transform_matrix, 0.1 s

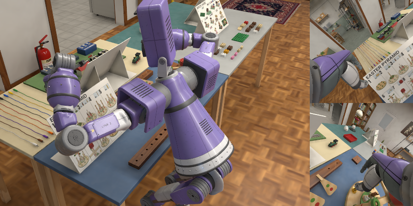R 497 -415 211, 6 -4 -100, 36 -93 6, 22, tips 15 21 124, 16 73 125, 6 43 74, -10 40 66. L 383 358 389, 0 0 -100, -100 -4 0, 24, tips 15 -19 124, 15 -75 126, 6 -43 74, -10 -40 66. Base. Camera -684 946 1167, 54 -61 -58, -74 -67 0
right matrix: 0.931 0.359 0.064 0.497 0.362 -0.931 -0.044 -0.415 0.044 0.064 -0.997 0.211; gripper: 0.022; thumb: 0.015 0.021 0.124; index: 0.016 0.073 0.125; middle: 0.006 0.043 0.074; ring: -0.010 0.040 0.066
left matrix: 0.038 -0.999 0.001 0.383 -0.999 -0.038 0.003 0.358 -0.003 -0.001 -1.000 0.389; gripper: 0.024; thumb: 0.015 -0.019 0.124; index: 0.015 -0.075 0.126; middle: 0.006 -0.043 0.074; ring: -0.010 -0.040 0.066
base: 0.000 0.000 0.000

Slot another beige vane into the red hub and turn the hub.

right matrix: 0.948 0.307 0.078 0.552 0.311 -0.949 -0.045 -0.392 0.060 0.067 -0.996 0.173; gripper: 0.023; thumb: 0.015 0.020 0.124; middle: 0.006 0.044 0.073
left matrix: 0.038 -0.999 0.000 0.383 -0.999 -0.038 0.001 0.359 -0.001 0.000 -1.000 0.389; index: 0.014 -0.075 0.125
